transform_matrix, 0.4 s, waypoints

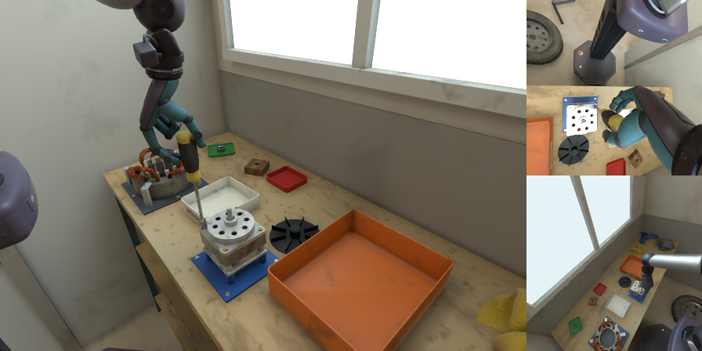R 414 -158 1122, 41 -23 -88, -70 53 -47, 43, tips 15 18 124, 24 76 125, 6 76 125, -10 40 62, -21 40 57. Base. Camera 221 -652 1360, 51 69 -51, 78 -62 -5
matrix: -0.576 -0.705 0.414 0.414 -0.815 0.533 -0.227 -0.158 -0.061 -0.468 -0.881 1.122; gripper: 0.043; thumb: 0.015 0.018 0.124; index: 0.024 0.076 0.125; middle: 0.006 0.076 0.125; ring: -0.010 0.040 0.062; little: -0.021 0.040 0.057
base: 0.000 0.000 0.000

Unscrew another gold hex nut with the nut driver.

matrix: -0.992 0.127 -0.003 0.417 0.114 0.873 -0.474 -0.155 -0.058 -0.470 -0.881 1.126; thumb: 0.015 0.018 0.125; index: 0.023 0.076 0.125; ring: -0.010 0.039 0.065; little: -0.021 0.040 0.058
